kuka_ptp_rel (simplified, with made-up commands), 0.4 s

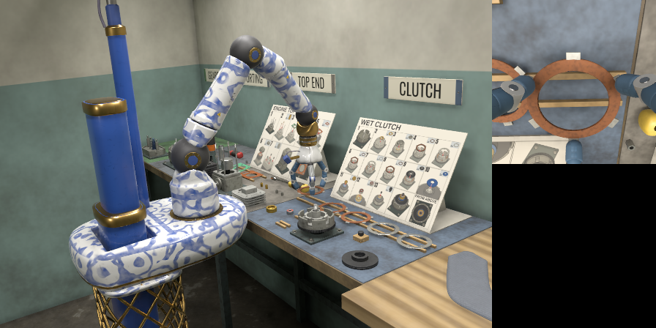R joints 17 29 20 112 -15 41 -46, 488 -3 61, 0 0 -100, 52 85 0, 83, tips 0 -48 147, 44 25 146, -43 25 147. Torso joints 514. Base. Camera -453 -1221 580, 48 84 -27, 86 -51 -8

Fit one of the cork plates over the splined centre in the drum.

PTP_REL {A1 8.91, A2 -10.92, A3 -0.30, A4 4.50, A5 6.10, A6 5.33, A7 -5.41}
GRIP(68.4)
